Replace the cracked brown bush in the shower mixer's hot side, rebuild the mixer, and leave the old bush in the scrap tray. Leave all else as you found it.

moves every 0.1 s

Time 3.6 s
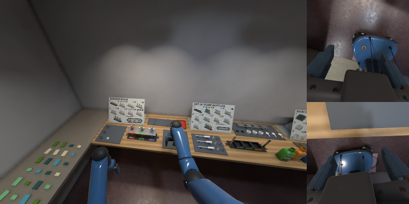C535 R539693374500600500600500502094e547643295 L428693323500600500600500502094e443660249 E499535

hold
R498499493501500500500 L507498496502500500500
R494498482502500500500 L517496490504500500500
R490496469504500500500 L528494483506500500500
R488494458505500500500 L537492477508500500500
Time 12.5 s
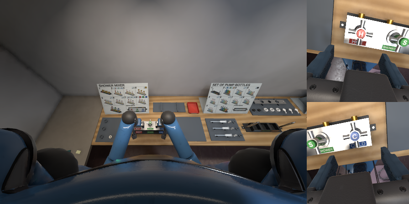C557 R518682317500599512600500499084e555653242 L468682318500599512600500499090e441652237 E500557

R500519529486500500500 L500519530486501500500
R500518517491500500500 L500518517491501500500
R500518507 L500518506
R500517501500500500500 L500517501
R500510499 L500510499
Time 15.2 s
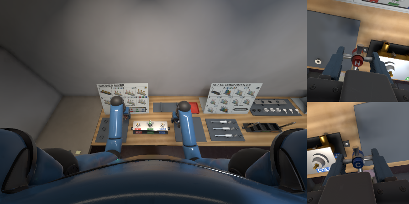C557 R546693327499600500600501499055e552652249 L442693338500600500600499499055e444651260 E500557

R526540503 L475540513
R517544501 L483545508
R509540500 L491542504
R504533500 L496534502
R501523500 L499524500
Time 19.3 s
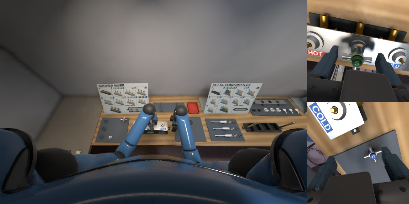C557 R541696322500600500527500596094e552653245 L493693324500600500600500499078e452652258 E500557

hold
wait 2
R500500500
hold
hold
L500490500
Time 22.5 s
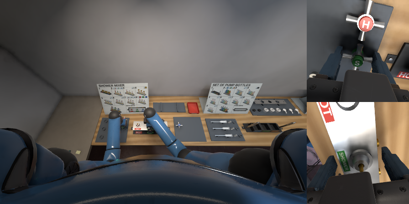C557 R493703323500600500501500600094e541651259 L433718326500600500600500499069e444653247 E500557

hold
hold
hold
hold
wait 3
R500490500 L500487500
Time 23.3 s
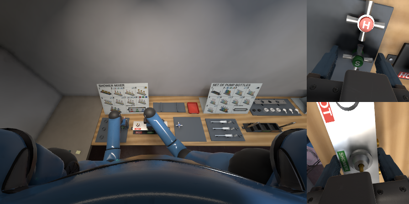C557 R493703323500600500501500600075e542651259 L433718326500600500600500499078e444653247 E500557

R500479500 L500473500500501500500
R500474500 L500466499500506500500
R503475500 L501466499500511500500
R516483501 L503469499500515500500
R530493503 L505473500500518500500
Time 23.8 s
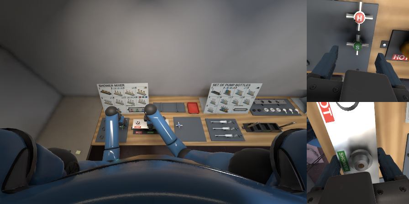C557 R494692323499600500501500600075e542651260 L433703326500600501599500487078e445653247 E500557

R542498507 L508476500499518500500
R548498511 L511479500499518500474
R548497515 L514482500500518500500
R546498519 L516485499500518500500
R540498523 L519488499500518500500
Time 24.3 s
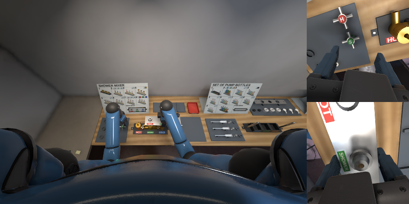C557 R520691330499600500501500600075e548652257 L440691326500600500587500451068e444653249 E500557

R534498527 L522491499500518500500
R528498529 L525494499500518500500
R522498529 L528497499500518499500
R517498531 L530498499500518499500
R513499533 L530499498500518500500
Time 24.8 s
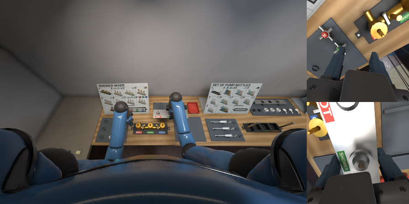C557 R535690345499600499501501600075e548649268 L454687325500600501565500424052e445653249 E500557

R510499534 L529501498500518500500
R507499534 L527503498499518499500
R504498534 L522507499499518499500
R502498533 L515513499500518500500
R501499530 L508519499500518500500
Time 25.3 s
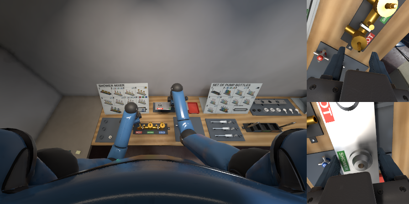C557 R539690364499600499501501600075e548643285 L467691324499600500535500406052e446653250 E500557

R500499526 L502524499500518499500
R499502522 L500526499500518499500
R500506517 L500525499501517500500
R500511509 L500520500501514500500
R500515502 L500514500500514500500
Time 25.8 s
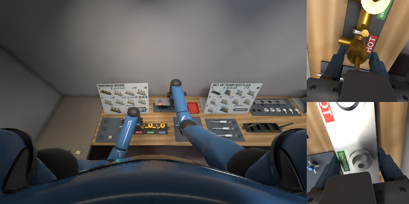C557 R539693374500600500501501600075e547637295 L468703324500600500506500400052e445653248 E500557

R500516500 L500507500500527500500
R500516499 L500502499500543500500
R500515500 L500500499500551500500
R500516500 L500499500500553499500
R500515500 L500499500500553499500
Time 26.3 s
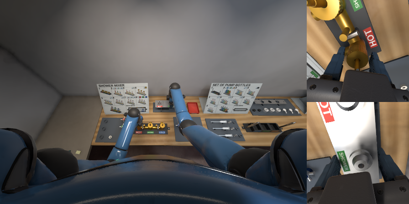C557 R539702375499600500501500600075e547637296 L468706324500600500440499420052e445653248 E500557

R500516499 L500500500501553500500
R500516499 L500500500501553500500
R500516499 L500499499500549500500
R500515500 L500499499500530500500
R500515500 L500500500500510500500
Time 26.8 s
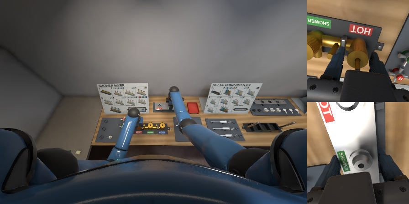C557 R539712375499600500501500600075e547636297 L468706324500600500400500501052e445653248 E500557

R500515500
R500513500 L500500500500500500500
R500507499
R500502499
L500499499
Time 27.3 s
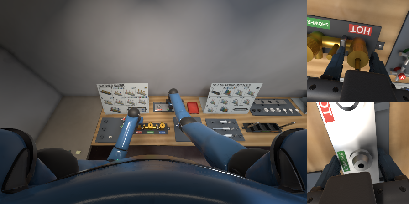C557 R539719375499600500501500600075e547635299 L468706324500600500400500505052e445653248 E500557

R500500499500500500518 L500499499500500500468
hold
hold
hold
hold
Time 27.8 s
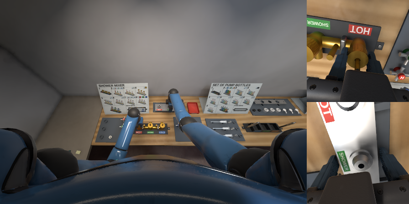C557 R539719375499600500501500600092e547635299 L468706324500600500400500505040e445653248 E500557

hold
hold
hold
R500486500 L500500500500477500500
R500471500500501500500 L500500500500454500500
R500463498500506500500 L500500500500446500500
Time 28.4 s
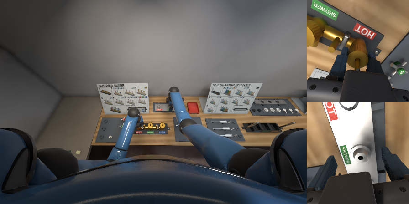C557 R539710375499600500503500600093e547636297 L468706324500600500408500462040e445653248 E500557

R499461496500512500500 L500500500500446500500
R497464490500517500500 L500500500500445500500
R496469484500519500460 L500500500500445500500
R496476479499519500460 L500500500500446500500
R495482475499518500460 L500500500500446500500
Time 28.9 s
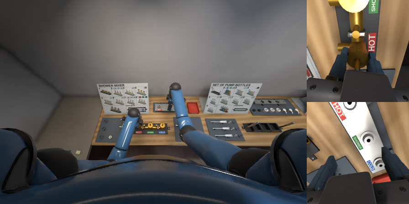C557 R537694367500600501535499594093e547641288 L468706324500600500486500401040e445653248 E500557

R493487469499518500500 L500500500500445500500
R493491465499519500500 L500500500500445500500
R492494461499519500500 L500500500500446500500
R491496458499519500500 L500500499500446500500
R491497457500519500500 L500500499500445500500
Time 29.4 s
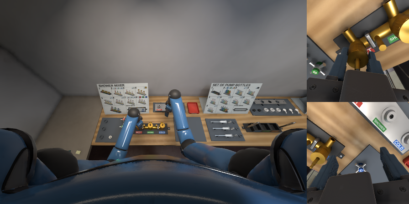C557 R533689346500600501565499576081e548648272 L468706324500600500578500437040e445653248 E500557

R491498457500519500460 L500500499500445500500
R492497457499518500466 L500500499500446500500
R492497459499518500500 L500501499500446500500
R493498467500515501500 L500501499500446500500
R495499475499510501500 L500501499500445500500
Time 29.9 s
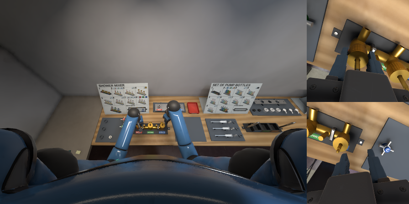C557 R529688326500600501586500552039e550652253 L468706325500600500594500535040e445653248 E500557

R498499487499505500500 L500501499500445500500
R499500496 L500501499500446500500
L500501499500446500500
L501501499500446500500
L501501499500445500500
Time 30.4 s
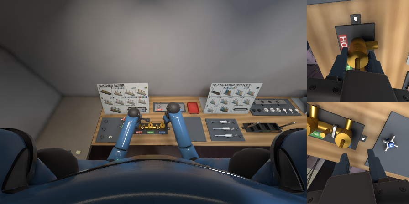C557 R528688324500600500587500549039e551652250 L468706324500600500518500598040e445653248 E500557

L501501499500445500500
L501501500500446500500
L501501500500446500500
L501501500500446500500
L501501500500450500512
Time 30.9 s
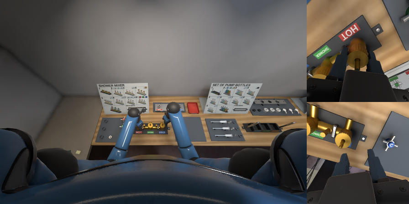C557 R528688324500600500587500549039e551652251 L468706325500600500425500566040e445653248 E500557

L500501500500468500500
hold
hold
L501500500500504500500
L500500500500523500500
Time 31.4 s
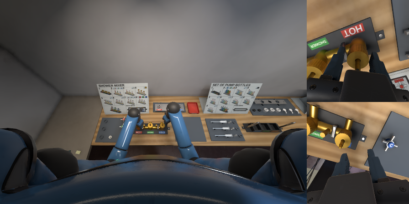C557 R528688324500600500587500549039e551652250 L468706324500600500418500557052e445653248 E500557

L500499500500543500500
L500499500500552500500
L500500500500554499500
L500500500500555499500
L500500500500555500500
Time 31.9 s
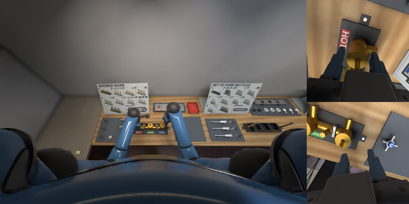C557 R528688324500600500587500549039e551652250 L468706324500600500503500600052e445653248 E500557

L500500500500554500500
L500500500500554500500
L500499500500554500500
L500499500500554500500
L500500500500555500500
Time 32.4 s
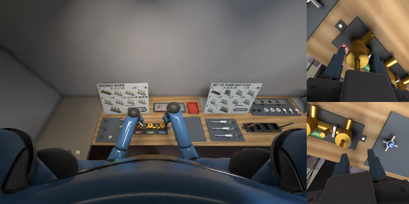C557 R528688324500600500587500549039e551652250 L468706324500600500587500549052e445653248 E500557

L500500500500555500500
L500500499500554500500
L500500499500554500500
L500500500500554500500
L500500500500554500500
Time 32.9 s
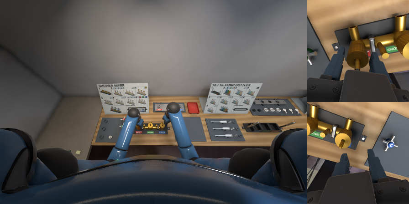C557 R528688324500600500587500549039e551652250 L468706324500600500586500450052e445653248 E500557

L500499500500554500500
L500499500500554500500
L500500500500554500500
L500500500500555500500
L500500500500555500500
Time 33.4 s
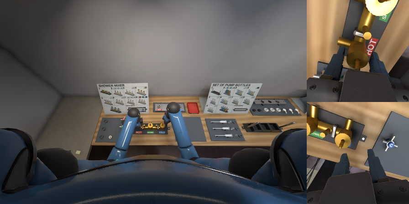C557 R528688324500600500587500549039e551652250 L468706324500600500501500400052e445653248 E500557

L500500500500554500500
L500500500500554500500
L500499500500554500500
L500499500500554500500
L500500500501555500500
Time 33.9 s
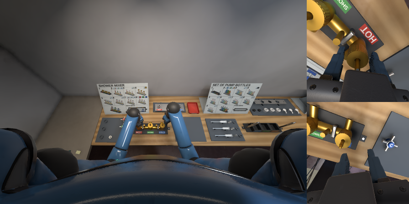C557 R528688324500600500587500549039e551652250 L468706324500600500415500448052e445653248 E500557

L500500500501555500500
L500500499500550500500
L500500499500531500500
L500500500500511500500
hold
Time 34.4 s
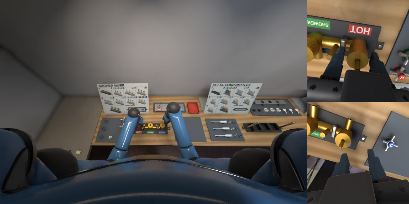C557 R528688324500600500587500549039e551652250 L468706324500600500400500505052e445653248 E500557

L500499500500500500468
hold
L500500500
hold
hold
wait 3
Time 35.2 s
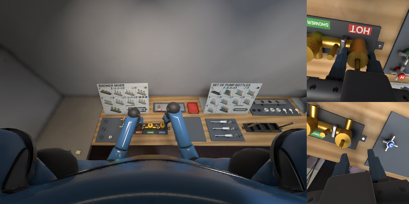C557 R528688324500600500587500549039e551652250 L468706324500600500400500505040e445653248 E500557

L500500500500477500500
L500500500500453500500
L500500500500446500500
L500500500500446500500
L500500500500446500500
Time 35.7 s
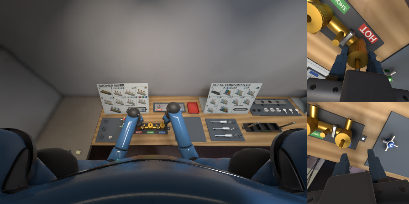C557 R528688324500600500587500549039e551652250 L468706324500600500424500435040e445653248 E500557

L500500500500446500500
L500500500500446500500
L500500500500445500500
L500501500500445500500
L500501500500446500500
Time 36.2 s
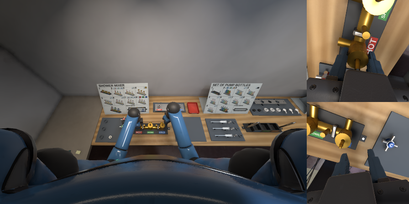C557 R528688324500600500587500549039e551652250 L468706325500600500517500401040e445653248 E500557

L500501500500446500500
L500501500500445500500
L500501500500445500500
L500501499500446500500
L500501499500446500500
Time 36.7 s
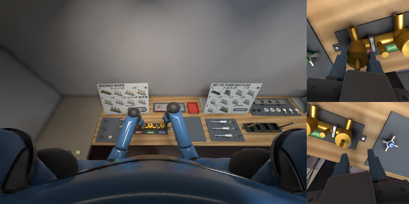C557 R528688324500600500587500549039e551652250 L468706325500600500593500464040e445653248 E500557

L500501499500445500500
L500501499500445500500
L500501499500446500500
L500501499500446500500
L500501499500445500500
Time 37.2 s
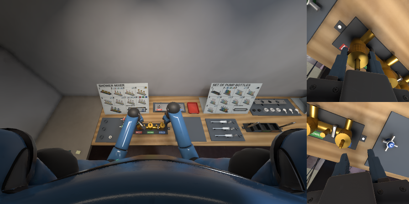C557 R528688324500600500587500549039e551652250 L468706324500600500578500562040e445653248 E500557

L500501499500445500500
L500501500500446500500
L500501500500446500500
L500501500500445500500
L500501500500446500500
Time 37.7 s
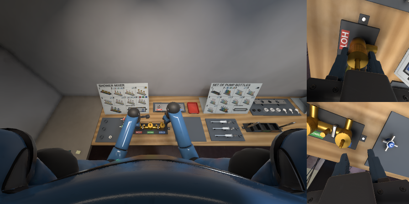C557 R528688324500600500587500549039e551652251 L468706325500600500486500599040e445653248 E500557

L500501500500446500500
L500501500500446500500
L500501500500449500512
L500501500500468500500
L500502500500489500500
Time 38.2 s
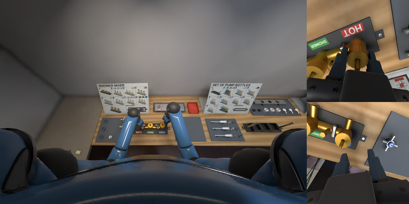C557 R528688324500600500587500549039e551652251 L468706325500600500415500552040e445653248 E500557

hold
hold
hold
L500499499500504500500
L500499499500523500500
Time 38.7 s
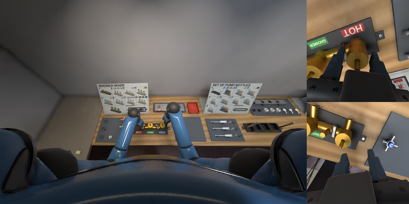C557 R528688324500600500587500549039e551652250 L468706324500600500415500553052e445653248 E500557

L500500500500543500500
L500500500500553500500
L500500500500554500500
L500499500500554500500
L500499500500554500500
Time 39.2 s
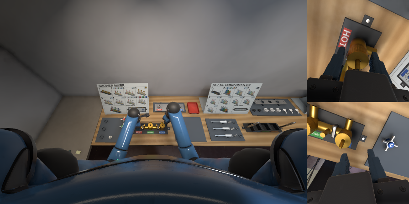C557 R528688324500600500587500549039e551652250 L468706324500600500492500600052e445653248 E500557

L500500500500555500500
L500500500500555500500
L500500500500554500500
L500500500500554500500
L500500500500554500500
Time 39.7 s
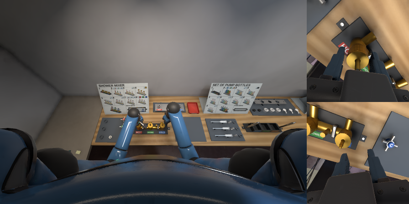C557 R528688324500600500587500549039e551652250 L468706324500600500582500557052e445653248 E500557

L500500500500554500500
L500500500500554500500
L500500500500555500500
L500499500500554500500
L500499500500554500500
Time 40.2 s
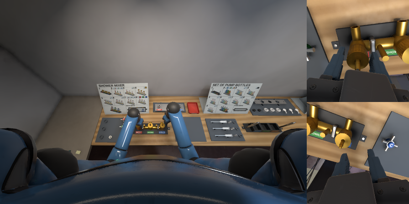C557 R528688324500600500587500549039e551652250 L468706324500600500591500459052e445653248 E500557

L500500500500554500500
L500500499500555500500
L500500500500555500500
L500500500500554500500
L500499500501554500500
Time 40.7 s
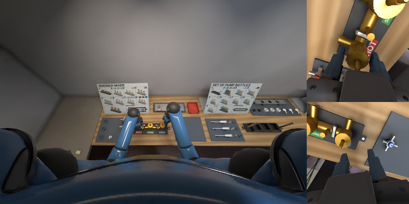C557 R528688324500600500587500549039e551652250 L468706324500600500511500401052e445653248 E500557

L500499500501554500500
L500500500500554500500
L500500500500555500500
L500500500500555500500
L500500500500554500500
